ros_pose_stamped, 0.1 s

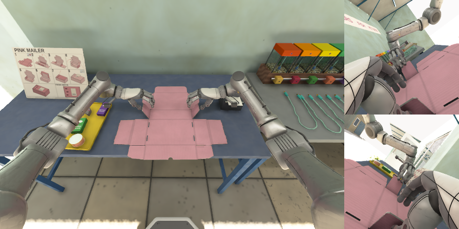R 691 -122 71, 1 51 -86, 3 86 51, 46, tips 14 21 134, 25 82 135, 7 84 135, -11 82 131. L 691 137 71, 3 -51 -86, -4 86 -51, 46, tips 14 -20 134, 25 -82 135, 6 -83 135, -11 -82 131. Base. Head 0 48. Camera 135 0 630, 67 0 -75, 0 -100 0
right_pose: {position: {x: 0.6913, y: -0.1215, z: 0.0712}, orientation: {x: 0.014, y: 0.964, z: 0.264, w: 0.003}}
right_gripper: {position: 0.0458}
right_thumb: {thumb_x: 0.0137, thumb_y: 0.0208, thumb_z: 0.1335}
right_index: {index_x: 0.0246, index_y: 0.0819, index_z: 0.1348}
right_middle: {middle_x: 0.0065, middle_y: 0.0837, middle_z: 0.1348}
right_ring: {ring_x: -0.0111, ring_y: 0.0816, ring_z: 0.1314}
left_pose: {position: {x: 0.6907, y: 0.1369, z: 0.0713}, orientation: {x: -0.021, y: 0.964, z: -0.264, w: 0.009}}
left_gripper: {position: 0.0460}
left_thumb: {thumb_x: 0.0136, thumb_y: -0.0204, thumb_z: 0.1340}
left_index: {index_x: 0.0247, index_y: -0.0823, index_z: 0.1353}
left_middle: {middle_x: 0.0063, middle_y: -0.0830, middle_z: 0.1353}
left_ring: {ring_x: -0.0112, ring_y: -0.0817, ring_z: 0.1313}
base: {forward: 0.0000, left: 0.0000, turn_left: 0.000}
head: {pan: 0.000, tilt: 0.837}

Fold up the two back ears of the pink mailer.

right_pose: {position: {x: 0.6911, y: -0.0959, z: 0.0760}, orientation: {x: 0.013, y: 0.962, z: 0.274, w: 0.003}}
right_gripper: {position: 0.0184}
right_thumb: {thumb_x: 0.0153, thumb_y: 0.0448, thumb_z: 0.1280}
right_index: {index_x: 0.0236, index_y: 0.0706, index_z: 0.1333}
right_middle: {middle_x: 0.0065, middle_y: 0.0780, middle_z: 0.1339}
right_ring: {ring_x: -0.0112, ring_y: 0.0810, ring_z: 0.1313}
left_pose: {position: {x: 0.6906, y: 0.1105, z: 0.0751}, orientation: {x: -0.021, y: 0.961, z: -0.276, w: 0.007}}
left_gripper: {position: 0.0174}
left_thumb: {thumb_x: 0.0152, thumb_y: -0.0440, thumb_z: 0.1284}
left_index: {index_x: 0.0236, index_y: -0.0704, index_z: 0.1333}
left_middle: {middle_x: 0.0063, middle_y: -0.0769, middle_z: 0.1333}
left_ring: {ring_x: -0.0112, ring_y: -0.0811, ring_z: 0.1313}
base: {forward: -0.0001, left: 0.0001, turn_left: 0.000}
head: {pan: 0.003, tilt: 0.836}
